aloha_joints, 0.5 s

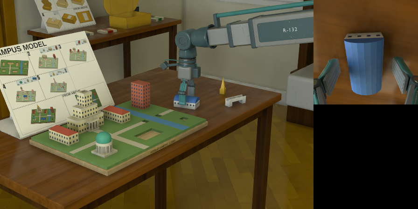R joints -3 78 64 65 0 -78 -12, 625 34 27, 0 0 -100, 27 -96 0, 78. Torso joints 690. Base. Camera -451 1509 646, 60 -73 -33, -77 -64 0
[-0.059, 1.356, 0.064, 0.065, -0.001, -1.356, -0.217, 0.81, 0.690, 0.000, 0.000, 0.000]

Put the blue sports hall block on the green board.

[-0.059, 1.354, 0.064, 0.065, -0.001, -1.353, -0.217, 0.41, 0.690, 0.000, 0.000, 0.000]
